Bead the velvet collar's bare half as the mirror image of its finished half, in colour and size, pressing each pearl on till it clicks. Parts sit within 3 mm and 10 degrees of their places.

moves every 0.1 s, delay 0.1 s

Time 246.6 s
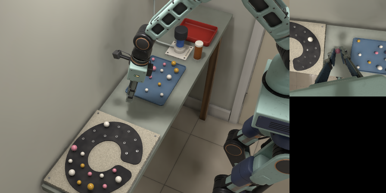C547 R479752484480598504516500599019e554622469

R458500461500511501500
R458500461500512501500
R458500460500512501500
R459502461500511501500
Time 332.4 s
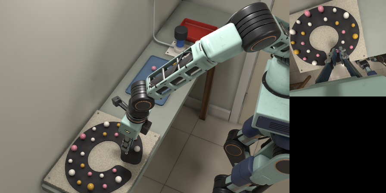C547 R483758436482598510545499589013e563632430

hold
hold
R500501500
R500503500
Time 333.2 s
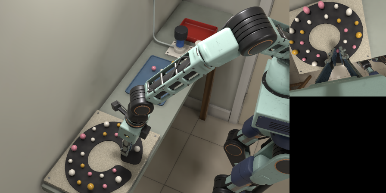C547 R483760436482598509545500589013e561633430

hold
hold
R500509500
R500516500
R500517500
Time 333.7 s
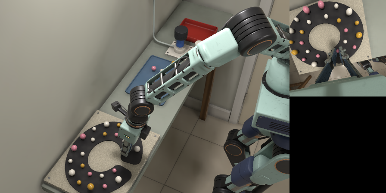C547 R483761436481598509545500589013e561634430

hold
hold
R500507500
R500500500
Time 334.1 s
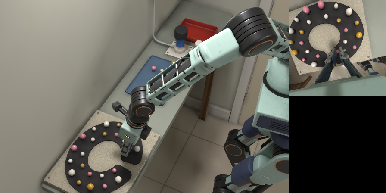C547 R483761436481598509545500589013e561633430

R501498500
hold
hold
R500498500500500500510
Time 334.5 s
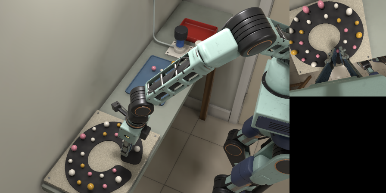C547 R483761436481598510545500589013e561633430

hold
hold
hold
R500496500
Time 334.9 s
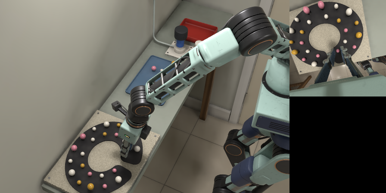C547 R483760436481598510545500589023e562633430

R500490500
R500482500
R500475500
R500478500
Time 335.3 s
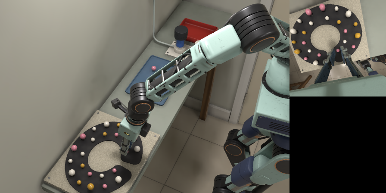C547 R483755436481598509545500589023e564629431

R500489500
R500498499
hold
hold
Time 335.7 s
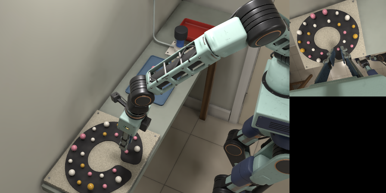C547 R483750436481598510545500589023e566628432

R501487500500500500540
R503472499500500500540
R512462494500500500540
R523459488500500500540
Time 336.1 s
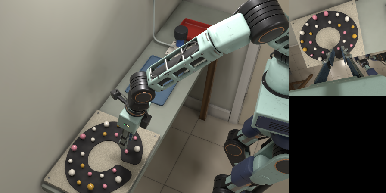C547 R484742436481598510545500589039e571622433

R533462483500500500540
R537467482500500499540e539478502
R533474484500500499540
R525481487501500499537
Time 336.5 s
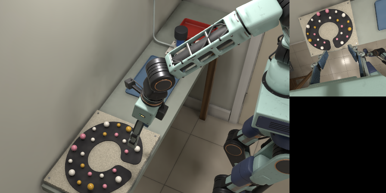C547 R498727429481598509545501590095e587612435

R513490493
R504497498
R500500500
hold
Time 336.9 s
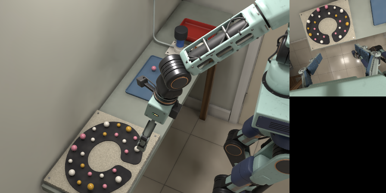C547 R503723426481598510545499590125e591610436

hold
hold
hold
hold
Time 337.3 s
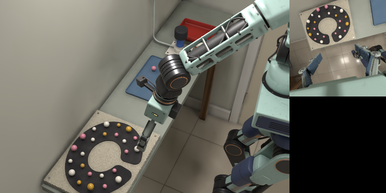C547 R503723426482598510545499590125e591610436

hold
hold
hold
hold
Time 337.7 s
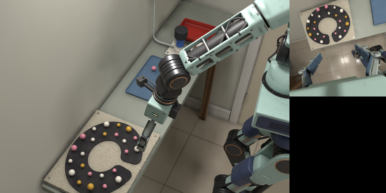C547 R503723426482598510545499590125e590610436

done
